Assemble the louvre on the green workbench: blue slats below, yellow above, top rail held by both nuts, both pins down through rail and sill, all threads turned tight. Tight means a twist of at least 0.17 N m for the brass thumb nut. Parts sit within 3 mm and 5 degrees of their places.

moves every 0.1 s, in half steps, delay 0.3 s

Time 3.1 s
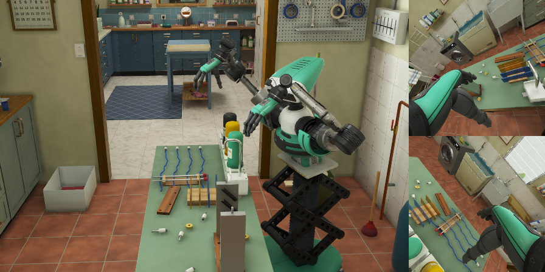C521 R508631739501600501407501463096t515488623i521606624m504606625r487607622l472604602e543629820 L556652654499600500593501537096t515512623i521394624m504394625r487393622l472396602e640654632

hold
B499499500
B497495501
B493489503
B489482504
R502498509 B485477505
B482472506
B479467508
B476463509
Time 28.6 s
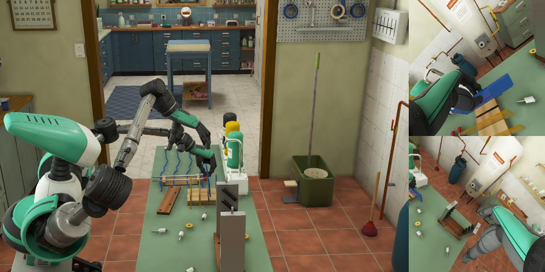C521 R488631566499600499597501523096t515488623i521606624m504606625r487607622l472604602e440629492 L504703655519598501402519498001t515462624i524446625m506447625r490459557l478459552e394665691

L489500391500500473500
L491498393500500473500
L489498391499500471500
L489500391499498471500e561508465
L489500391500498473500e566506459
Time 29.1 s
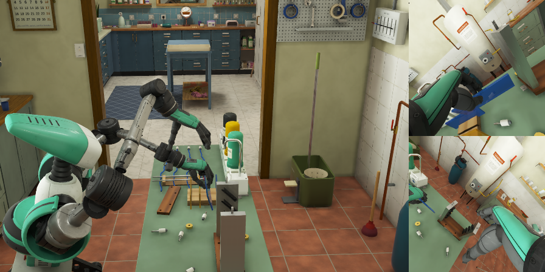C521 R488631566499600499597501522096t515488623i521606624m504606625r487607622l472604602e440629492 L502703628542591501409542498001t515462624i524446625m506447625r490457556l478458551e400666688

L491498390501500472500e574508445
L489502391501500472500e575514440
L489502391500500473500e575516433
L491500393500500473500e574518418
L489502394500500473500e569520415
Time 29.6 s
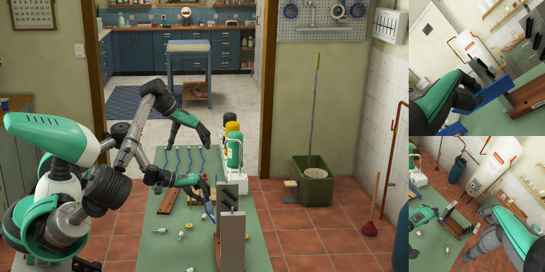C521 R488631566499600499597501522096t515488623i521606624m504606625r487607622l472604602e440629492 L500703597564576501424564498001t515462624i524446625m506447625r490457556l478458551e417668677

L491498400500500473500e559518412
L491500420502500479500e544516425
L494500445501500484500e528512444
L497500472
hold
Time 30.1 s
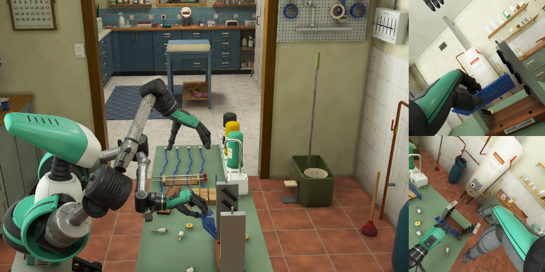C521 R488631566499600499597501523096t515488623i521606624m504606625r487607622l472604602e440629492 L499702574578562502438578498001t515462624i524446625m506446625r490457556l478458551e433672656

hold
L498498501
hold
L503502500502504499500
L507508502502506499500
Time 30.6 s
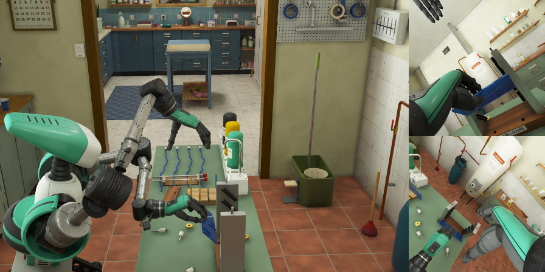C521 R488631566499600499597501523096t515488623i521606624m504606625r487607622l472604602e440629492 L498703571580560501440580498001t515462624i524446625m506446625r490457556l478458551e435673652

L516518505502506499500
L525526504
L528530501
L526526498
L516514501
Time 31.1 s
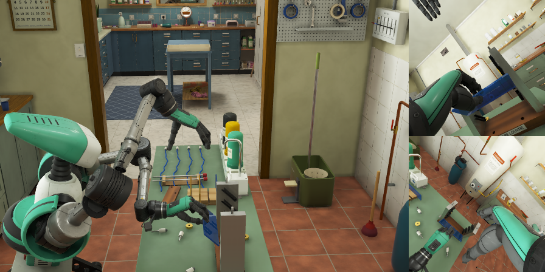C521 R488631566499600499597501523096t515488623i521606624m504606625r487607622l472604602e440629492 L502706571581559500441581500001t515462624i524446625m506446625r490457556l478458551e434675653

L506504501
Le500494497
hold
Lt501483494i497509496
L500500500
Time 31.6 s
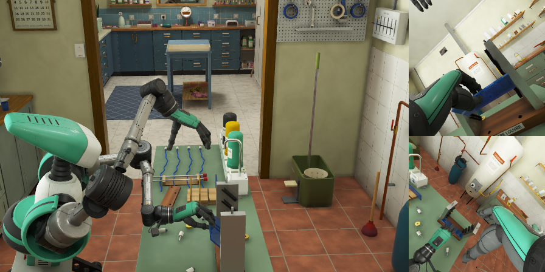C521 R488631566499600499597501523096t515488623i521606624m504606625r487607622l472604602e440629492 L506710571580559499441580501001t515462624i524446625m506446625r490457556l478458551e435677652

L504504499
L510510500
L514514499
L518516501
L523522501
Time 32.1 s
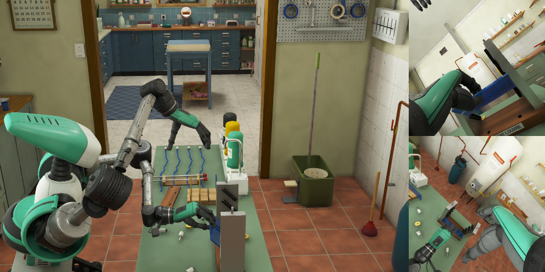C521 R488631566499600499597501523096t515488623i521606624m504606625r487607622l472604602e440629492 L507711571580559499441580500001t515462624i523446625m506446625r490457556l478458551e435677652

L528528501
L530530500e505512484
L531530502e505510484
L528526501
L523524501
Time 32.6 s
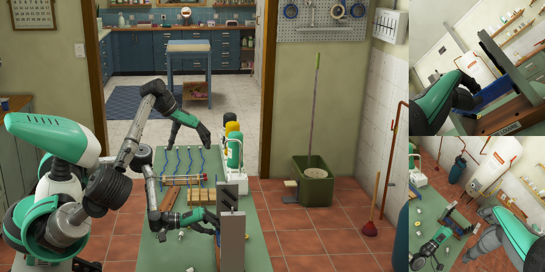C521 R488631566499600499597501523096t515488623i521606624m504606625r487607622l472604602e440629492 L513717571580559499441580500001t515462624i523446625m506446625r490457556l478458551e436681649

L513514501
hold
L500498500
hold
Lt501487496i499506498m500506497
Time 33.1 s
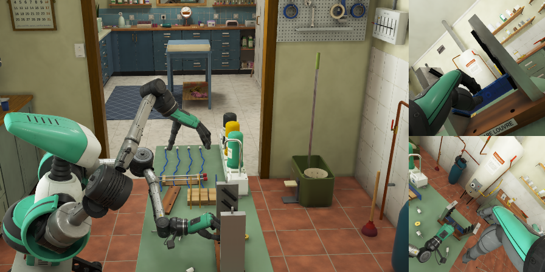C521 R488631566499600499597501523096t515488623i521606624m504606625r487607622l472604602e440629492 L518723572580559499441580500001t515462624i523446625m506446625r490457556l478458551e437683647

L497498500502500499500t500496499i500502499m500502499
Lt500501500i500499500m500499500
Lt500501500i500499500
L500498500t500502500i500498500m500498500
Li500497500m500497500
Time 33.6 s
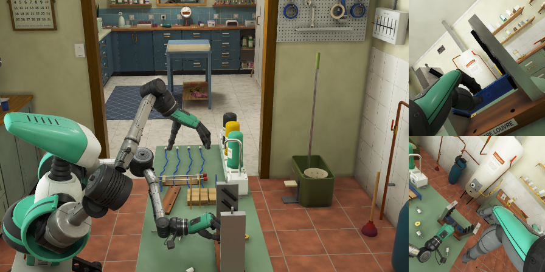C521 R488631566499600499597501523096t515488623i521606624m504606625r487607622l472604602e440629492 L518723572581559500441581501003t515463625i523445625m506446626r490457556l478458551e437683647

L497498500t500505499i500494500m500493500r500501501l500501501
L484488499t500507499i500493500m500492500r500501502
L470478500498498501500t500505500r500502506l501502505
L455468503t500502500r500501504l501501504e494480519
L448464511r500501507l501502504e492474526
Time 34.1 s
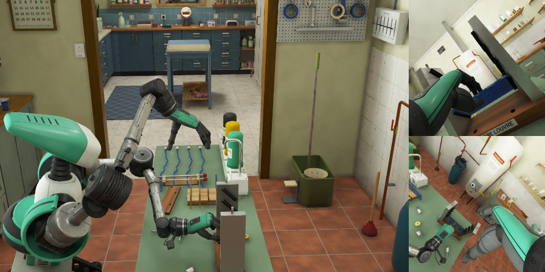C521 R488631566499600499597501523096t515488623i521606624m504606625r487607622l472604602e440629492 L516721571581559500441581501017t515470624i523438625m506438626r490458557l478459552e437683648

L450468537500500503500r500501505l501502503e480472550
L457480569500500507500l501501503e465474573
L463488594500500510500e449474590
L467494604500500510500r500500501e439476592
L471496606501500512500l500499501e429478592
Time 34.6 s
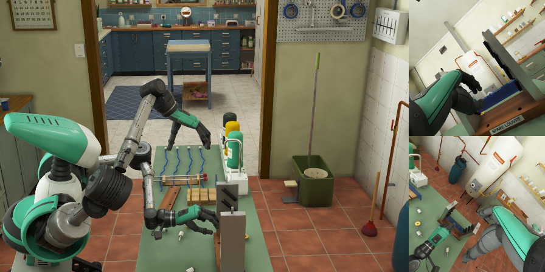C521 R488631566499600499597501523096t515488623i521606624m504606625r487607622l472604602e440629492 L505714578579561500439579500019t515471624i523437625m506436626r490460565l479462558e432677658

L475496605501500514500e420480586
L484496606500500517500e412478580
L493492609500498520500l500500501e409478569
L505492611499498526500e409478559
L513490609500500530500e419474542
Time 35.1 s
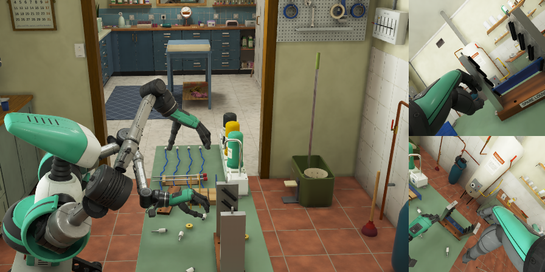C521 R488631566499600499597501523096t515488623i521606624m504606625r487607622l472604602e440629492 L498713605572569500431572501019t515471624i523437625m506436626r490460566l479461559e414672680

L524488607499500533500e434470529
Re500498500 L530488605500500534500e453466514
L534490604500498537500
L534488604500498537500
L534490604498498538500e503470490
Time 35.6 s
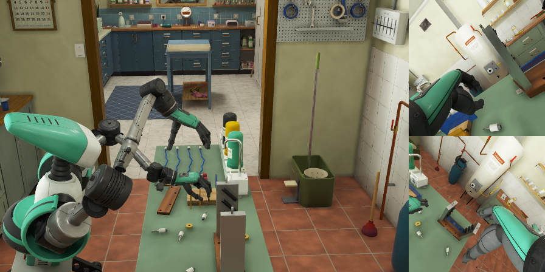C521 R488631566499600499597501523096t515488623i521606624m504606625r487607622l472604602e440629492 L502712633552586500414552500019t515471624i523437625m506436626r490460566l479461560e395665690

L536488603500500537500e516482488
L536490600500500537500e531486482
L534492599500500537500e541490478
L532506593498500534500e551502475
L529520580499500528500
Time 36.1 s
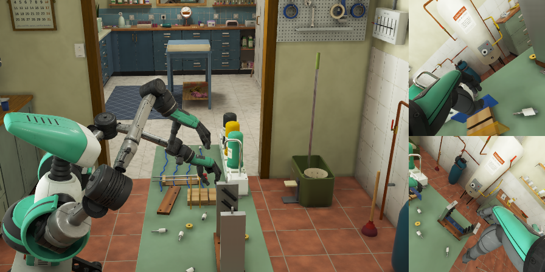C521 R488631566499600499597501523096t515488623i521606624m504606625r487607622l472604602e440629492 L510710660522598500402522499019t515471624i523437625m506436626r490460566l479461560e396658688

L517538550501500519500
L507540522502500509500
L500528507
hold
hold
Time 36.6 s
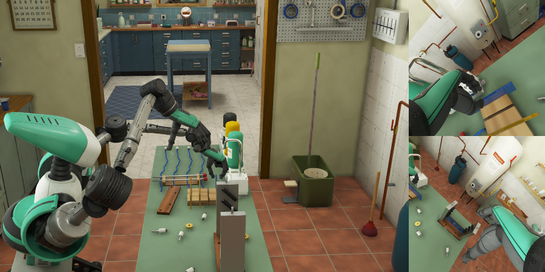C521 R488631566499600499597501522096t515488623i521606624m504606625r487607622l472604602e440629492 L515716676501600500400501499019t515471624i523437625m506436626r490460566l479461560e407661683

hold
L499512498
L499526498
L499538498
L500538500
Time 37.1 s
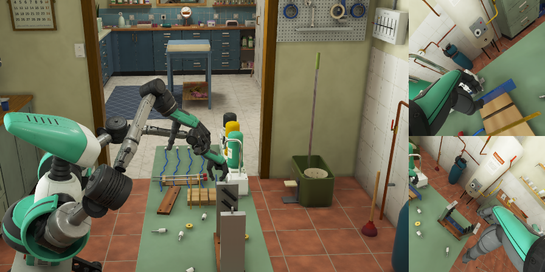C521 R488631566499600499597501523096t515488623i521606624m504606625r487607622l472604602e440629492 L515718676501600500400501499019t515471624i523437625m506436626r490460566l479461560e407662683

L500534500
L500530500e503502498
L500518500e502502499
hold
hold
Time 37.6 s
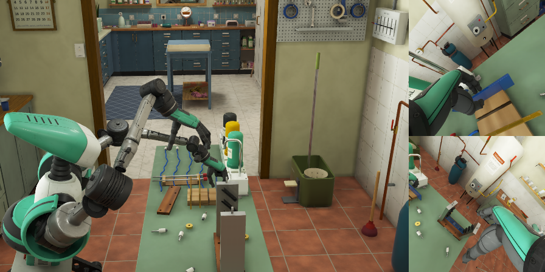C521 R488631566499600499597501523096t515488623i521606624m504606625r487607622l472604602e440629492 L515728676501600500400501499019t515471624i523437625m506436626r490460566l479461560e408665684

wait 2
L499500498500502500500t500495500i501504500m500506500
hold
Li500505500m500506499
L500498500500498500500t500496500i500505500m500506499
Lt500496500i500505500m500506500
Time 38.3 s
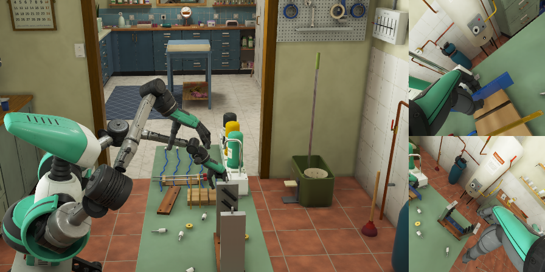C521 R488631566499600499597501523096t515488623i521606624m504606625r487607622l472604602e440629492 L515728676501600500400501499015t515469624i524438625m506439626r490460566l479461560e408665684

Lt500496500i500505500
Lt500496500i500505500m500501500
Lt500497499i499501499m500502498
Lt501491497i499503498m499505497r500500498l500500498
L498498501t502485494i498506497m499508496r500500497l501500497
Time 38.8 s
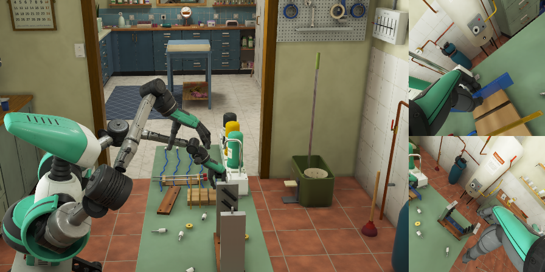C521 R488631566499600499597501523096t515488623i521606624m504606625r487607622l472604602e440629492 L516728676501600500400501499004t515464625i524445626m507446626r490460566l479461560e408665684

L500482500t502483494i498508497m499509496
L500462500r500500497l501499497
L500442500t502485494r500500497
L499428498l500500498e494474499
L496412491499500498500r500500497l500500498e489464496
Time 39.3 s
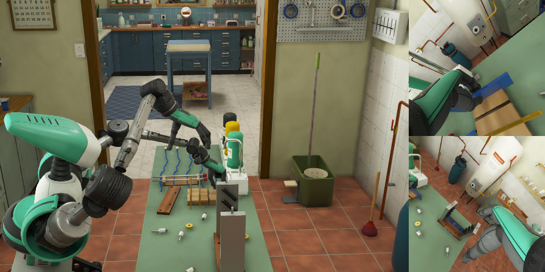C521 R488631566499600499597501523096t515488623i521606624m504606625r487607622l472604602e440629492 L516726676501600500400501499001t515462624i523446625m506446625r490460563l479461557e407664684

L493404478499500496500
L486422448502500489500t501485494r500499497l500499498
L478448419501500482500
L474468400501500477500
L472476394501500477500r499499498l500499498e472478506
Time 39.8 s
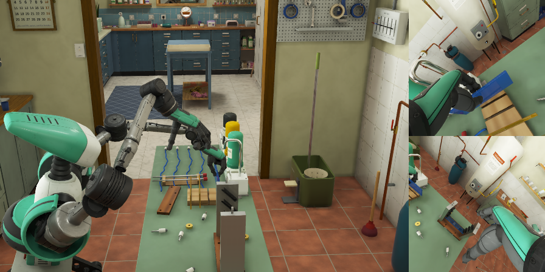C521 R488631566499600499597501523096t515488623i521606624m504606625r487607622l472604602e440629492 L515706673503600500400503499001t515462624i523446625m506447625r490460559l479460554e404657684

L473480393501500477500e480476500
L473480393499500476500e486480498
L473480393499500476500e498484494
L473482393499500476500r500498499l500499500e509486488
L475482392499500476500
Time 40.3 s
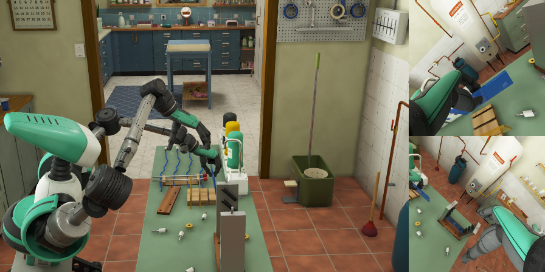C521 R488631566499600499597501523096t515488623i521606624m504606625r487607622l472604602e440629492 L509699648523597501403523499001t515462624i523446625m506447625r490458556l478459551e397651685

L478484392499500476500
L479486391500500473500
L482488391499500471500e550494463
L484490390499500471500e558488450
L488490389500500470500e567492439
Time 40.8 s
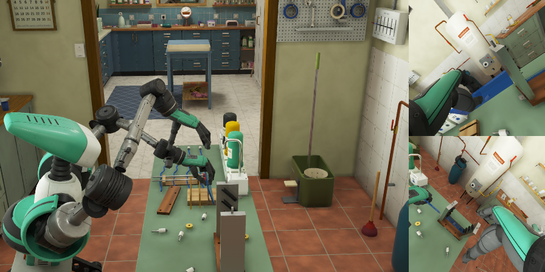C521 R488631566499600499597501523096t515488623i521606624m504606625r487607622l472604602e440629492 L503694618546589501411546499001t515462624i523446625m506447625r490457556l478458551e403649681

L490494388501500467500e572498429
L491496390501500467500e572500419
L491496393500500470500e570504409
L490496398500500473500e562512409
L492496419499500476500t500485495e547514423
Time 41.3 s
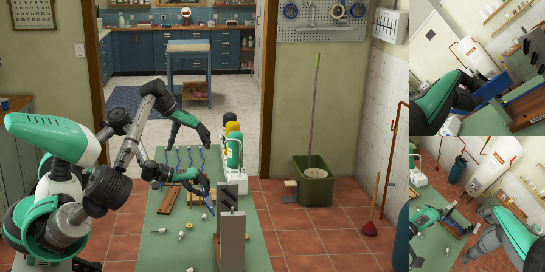C521 R488631566499600499597501523096t515488623i521606624m504606625r487607622l472604602e440629492 L500692589568573501427568499001t515462624i523446625m506447625r490457556l478458551e419647665

L495498442500500483500e531508440
L497498472500500490500
hold
L498498501
hold
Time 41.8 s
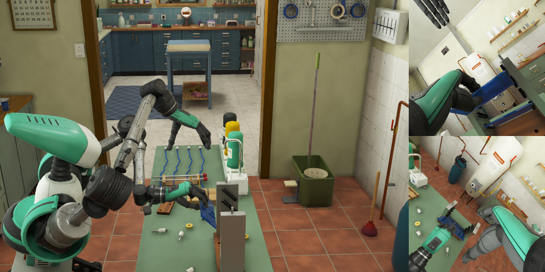C521 R488631566499600499597501523096t515488623i521606624m504606625r487607622l472604602e440629492 L499692571580560501440580499001t515462624i523446625m506447625r490457556l478458551e430649648

hold
L502500499501502502500
L506504501504502502500
L511510502505502504500
L517516500
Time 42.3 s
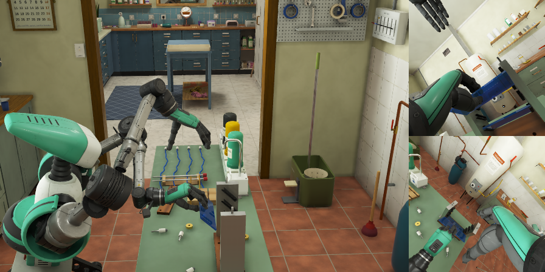C521 R488631566499600499597501523096t515488623i521606624m504606625r487607622l472604602e440629492 L499692571580560501440580499001t515462624i523446625m506447625r490457556l478458551e430649648

L523522501
L526526501
L526526501e513530501
L521522502e511536504
L513512501e508526504
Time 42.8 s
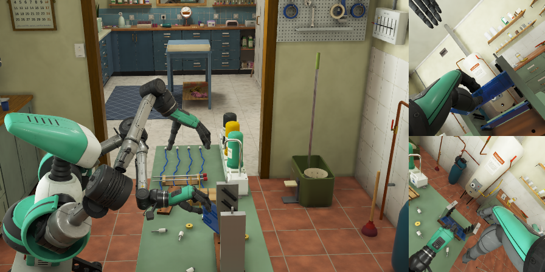C521 R488631566499600499597501523096t515488623i521606624m504606625r487607622l472604602e440629492 L504697571579562502438579501001t515462624i523446625m506447625r490457556l478458551e432652647

hold
hold
hold
hold
hold
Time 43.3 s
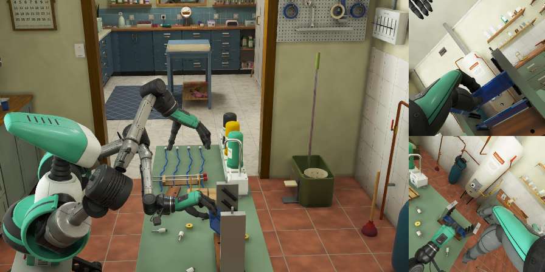C521 R488631566499600499597501522096t515488623i521606624m504606625r487607622l472604602e440629492 L507700571579562502438579501001t515462624i523446625m506447625r490457556l478458551e433657647

L498498501
hold
hold
L497498500
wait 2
L506504501
L510510500501500502500
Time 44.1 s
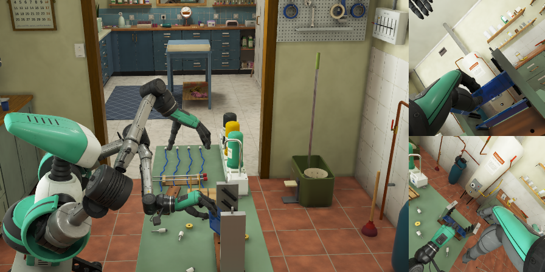C521 R488631566499600499597501523096t515488623i521606624m504606625r487607622l472604602e440629492 L507700571579562502438579501001t515462624i523446625m506447625r490457556l478458551e433657647

L514514499
L517516500
L523522501
L528526501e509530496
L530530500e512546496
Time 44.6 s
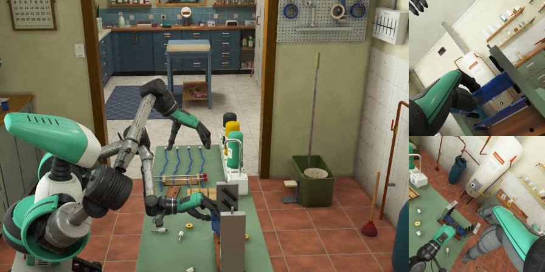C521 R488631566499600499597501523096t515488623i521606624m504606625r487607622l472604602e440629492 L511703571578562502438578502001t515462624i523446625m506447625r490457556l478458551e434659647

L531530502
L528530501
L524524502
L513514501
hold
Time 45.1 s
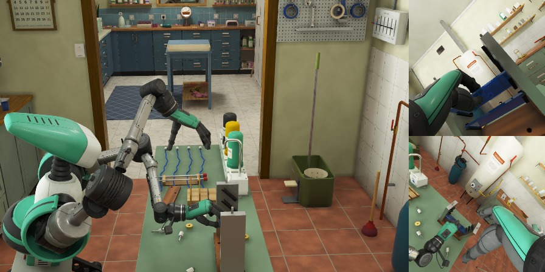C521 R488631566499600499597501523096t515488623i521606624m504606625r487607622l472604602e440629492 L518710572578562502438578502001t515462624i523446625m506447625r490457556l478458551e437668645

hold
hold
L500498500502500499500t500492498i500503499m500504498
Lt500501500i500501500m500501500
Li500499500m500499500
Lt500501500i500498500m500498500
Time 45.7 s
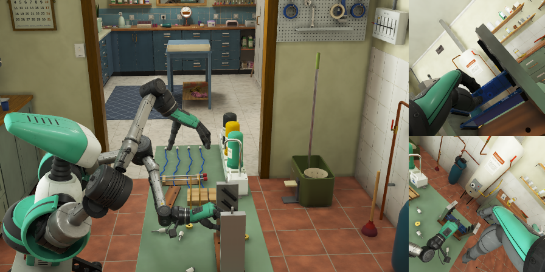C521 R488631566499600499597501523096t515488623i521606624m504606625r487607622l472604602e440629492 L520712572578562502438578502002t515463624i523446625m506447625r490457556l478458551e437669645

Lt500501500i500497500m500497500
L494496499498498501500t500502500i500497500m500497500
L483486500t500507500i500493500m500492500r500502504l501502502
L467476499500500500500l500501503e493478510
L452464503t500503500i500495500r500502507l501502505
L443460510500500500500r500500504l500501503
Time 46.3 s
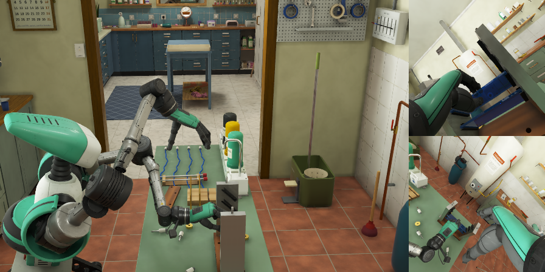C521 R488631566499600499597501523096t515488623i521606624m504606625r487607622l472604602e440629492 L519712572578562503438578501008t515466624i523442625m506443626r490457556l478458551e437669645

L444474542500500503500m500499500r500500504l501502504e475478553
L448490578501500504500r500500502e460478577
L453502602500500507500r500500502l501501503e446482592
L458502608500500510500r500500502e434486596
L462508610499498516500e422488600
